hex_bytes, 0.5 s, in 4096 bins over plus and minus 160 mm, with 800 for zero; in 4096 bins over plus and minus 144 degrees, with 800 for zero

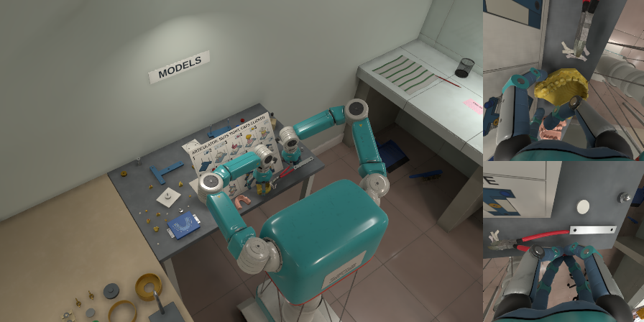R 259 1396 1162, 19 97 13, 98 -17 -12, 5, tips 0 -9 121, 10 0 122, 0 9 122, -8 0 122. L 117 1440 1060, 4 100 -3, 100 -4 8, 19, tips 0 -24 85, 40 0 124, 0 -56 123, -40 0 124. Base. Camera 1474, 1 77 64, 100 -2 0

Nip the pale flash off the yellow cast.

7FF8067FF800800800FFF8008008008008008008008008008008008007FF7FF7F4800800800D98800800800800800800800800800800800800800800800
